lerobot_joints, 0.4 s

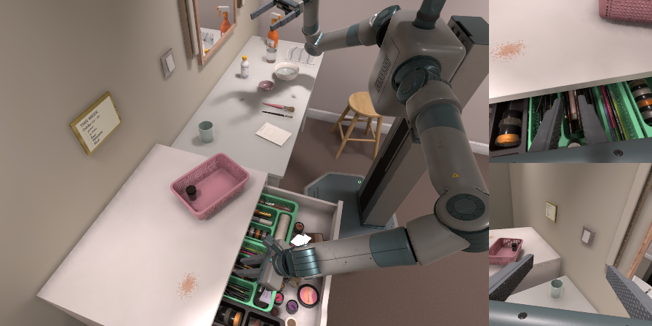R joints 43 38 -2 135 -112 81 14, 590 -195 465, 72 64 -28, 67 -75 0, 128. L joints 23 91 -56 88 -56 20 -42, 545 682 81, 64 -14 -75, -22 -98 0, 28. Torso joints 712. Camera 493 1017 949, 9 -66 -75, -99 -14 0
{"right_j1.pos": 42.7, "right_j2.pos": 38.4, "right_j3.pos": -2.2, "right_j4.pos": 135.5, "right_j5.pos": -111.9, "right_j6.pos": 80.5, "right_j7.pos": 14.4, "right_grip.pos": 100, "left_j1.pos": 23.3, "left_j2.pos": 91.2, "left_j3.pos": -55.9, "left_j4.pos": 88.3, "left_j5.pos": -56.2, "left_j6.pos": 20.0, "left_j7.pos": -41.8, "left_grip.pos": 22, "t1.pos": 711.8}

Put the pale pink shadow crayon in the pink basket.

{"right_j1.pos": 42.7, "right_j2.pos": 38.4, "right_j3.pos": -2.3, "right_j4.pos": 135.5, "right_j5.pos": -111.9, "right_j6.pos": 80.6, "right_j7.pos": 14.4, "right_grip.pos": 100, "left_j1.pos": 23.3, "left_j2.pos": 91.1, "left_j3.pos": -56.1, "left_j4.pos": 87.8, "left_j5.pos": -54.1, "left_j6.pos": 19.8, "left_j7.pos": -44.4, "left_grip.pos": 18, "t1.pos": 711.8}
